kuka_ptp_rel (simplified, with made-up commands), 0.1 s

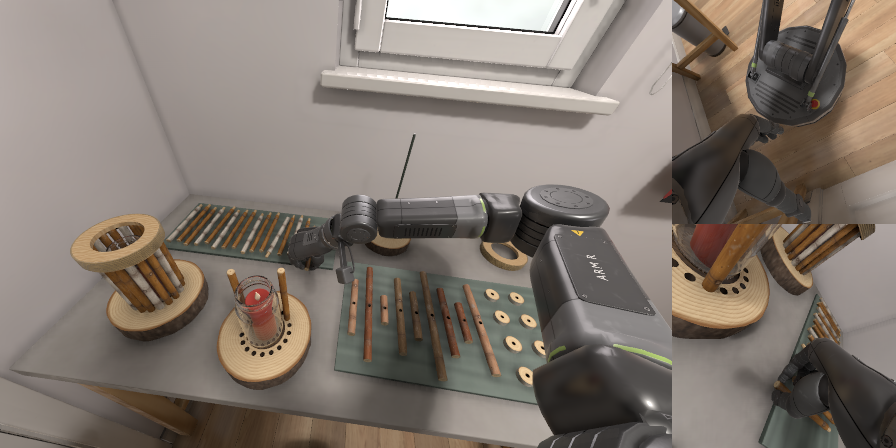R joints 102 53 -104 111 73 -41 -2, 521 -154 802, 23 -12 -97, 46 89 0, 2, tips 15 35 125, 16 60 125, 7 44 73, -9 40 65, -21 39 59. L joints 12 62 -43 138 51 -85 -54, 220 262 639, 16 45 -88, 38 79 48, 96, tips 15 12 123, 21 -106 124, 4 -106 125, -13 -107 122, -28 -104 102. Torso joints 181. Base. Head -24 32. Camera 158 -37 1271, 67 -35 -65, -40 -91 7

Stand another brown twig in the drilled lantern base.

R: PTP_REL {A1 0.70, A2 0.23, A3 0.38, A4 0.71, A5 -0.88, A6 -0.77, A7 0.56}
R: GRIP(0.0)
